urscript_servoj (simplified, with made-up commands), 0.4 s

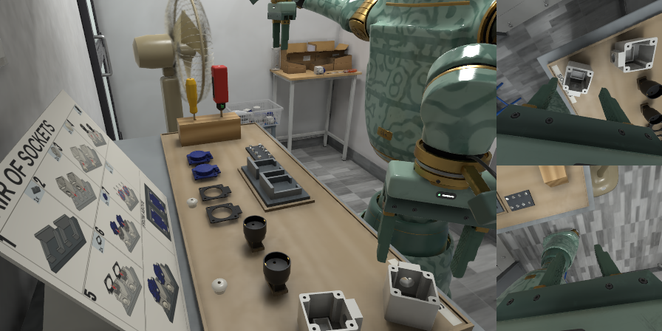R joints 142 71 -109 128 -109 124 -167, 347 -308 1121, 0 0 -100, 0 -100 0, 54. L joints 115 70 -118 90 123 -92 100, 481 464 946, 1 -1 -100, 81 -59 1, 76. Torso joints 309. Base. Camera 779 697 1236, -27 -85 -44, -95 31 -2
right: servoj([2.4778, 1.2466, -1.8944, 2.2334, -1.8958, 2.1708, -2.9155])
right: rq_move(130)
left: servoj([2.0033, 1.2217, -2.0529, 1.5749, 2.1532, -1.6125, 1.7412])
left: rq_move(79)
set_torso([0.309])
set_base([0.000, 0.000, 0.0000])

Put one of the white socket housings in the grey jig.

right: servoj([2.4700, 1.2475, -1.8973, 2.2353, -1.8974, 2.1622, -2.9112])
left: servoj([1.9233, 1.2049, -2.1051, 1.5711, 2.0694, -1.4495, 1.6899])
set_torso([0.311])
set_base([0.000, 0.000, 0.0001])
